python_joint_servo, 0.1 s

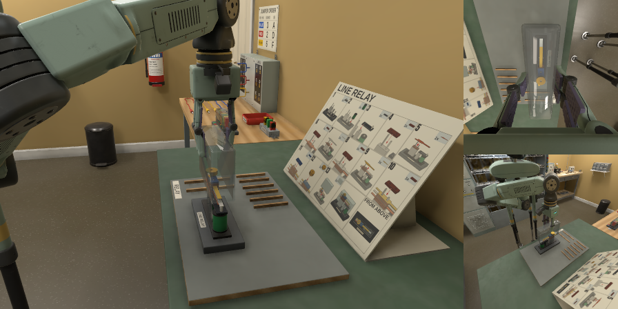R joints 47 117 -70 106 -58 99 140, 633 102 1046, 1 0 -100, -96 -29 -1, 43. Torso joints 618. Base. Camera 696 -510 1266, -5 93 -37, 100 5 1
arm.servo_j([0.826, 2.047, -1.216, 1.848, -1.012, 1.736, 2.439])
arm.gripper.move(0.043)
torso.move(0.618)
base.move(0.000, 0.000, 0.000)

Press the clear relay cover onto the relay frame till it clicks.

arm.servo_j([0.836, 2.014, -1.261, 1.908, -1.051, 1.681, 2.455])
arm.gripper.move(0.036)
